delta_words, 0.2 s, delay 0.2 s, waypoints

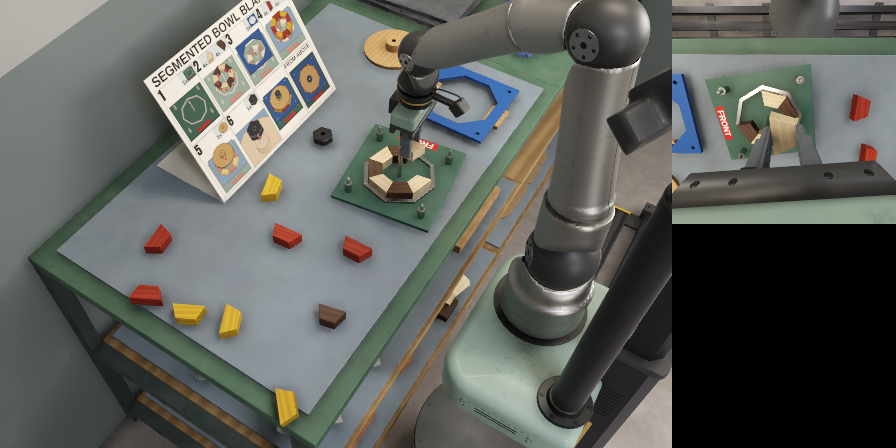R 135 994 946, -1 100 0, -48 0 -88, 29. Camera 1162, -1 80 61, 100 1 0

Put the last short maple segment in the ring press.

R right 30 down 49 away 80 cw 16 close 11
